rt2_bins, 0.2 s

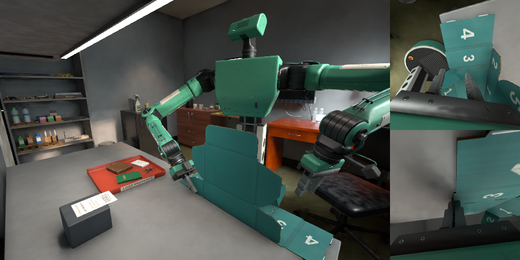R 527 -75 18, 20 72 -66, -97 25 -2, 2. L 526 304 127, -12 -26 -96, 79 -61 6, 42. Base. Camera 1099 256 429, -84 -48 -23, -49 87 -2

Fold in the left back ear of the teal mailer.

0 128 128 128 128 128 128 255 157 124 121 90 160 154 161 128 128 128
